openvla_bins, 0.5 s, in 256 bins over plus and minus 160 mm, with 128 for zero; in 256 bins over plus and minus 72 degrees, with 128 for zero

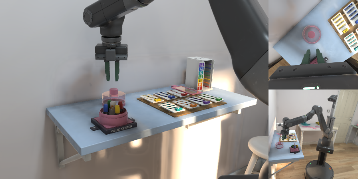R -80 -45 909, -1 91 41, 100 2 -2, 21. Camera 333, 1 -96 -27

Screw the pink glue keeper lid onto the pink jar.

127 112 167 115 153 137 48
